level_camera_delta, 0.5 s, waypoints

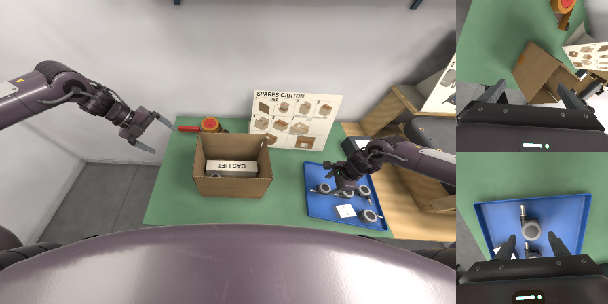R 454 650 240, 0 100 -1, 17 0 98, 68. L -240 445 338, 58 82 -2, 72 -50 48, 110. Base. Head 0 57. Camera 1490, 0 84 54, 100 0 0

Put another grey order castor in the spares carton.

R500537500500500500500 L500500500 B500500500
